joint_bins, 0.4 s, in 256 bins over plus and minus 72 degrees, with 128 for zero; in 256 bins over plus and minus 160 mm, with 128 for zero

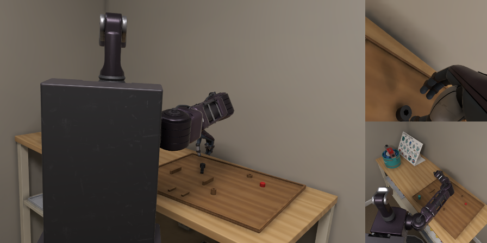R joints 99 39 -122 66 68 -71 94, 615 -356 74, -5 -4 -100, 51 -86 1, 36, tips 13 15 105, 20 63 105, 5 64 105, -8 34 55, -18 33 50. Torso joints 625. Base. Camera -833 -81 547, 97 -12 -22, -10 -99 7

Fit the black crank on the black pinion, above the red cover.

132 145 128 143 125 162 81 113 128 128 128 128 128 128 128 128 128 128 128 128 128 128 128 127 128 128 128
